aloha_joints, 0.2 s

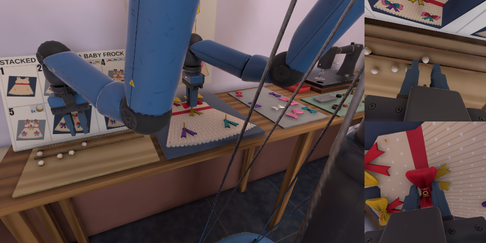R joints -29 18 85 0 -103 121, 485 11 53, 0 0 -100, -100 3 0, 24. L joints 32 9 99 0 -108 -34, 423 430 61, 0 -1 -100, -4 -100 1, 24. Torso joints 747. Base. Camera -182 334 389, 80 -33 -50, -39 -92 -1
[0.562, 0.155, 1.735, 0.005, -1.893, -0.596, 0.25, -0.508, 0.315, 1.489, 0.003, -1.804, 2.112, 0.26, 0.747, 0.000, 0.000, 0.000]

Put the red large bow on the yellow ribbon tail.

[0.562, 0.155, 1.735, 0.005, -1.894, -0.596, 0.25, -0.508, 0.310, 1.460, 0.004, -1.771, 2.112, 0.00, 0.747, 0.000, 0.000, 0.000]
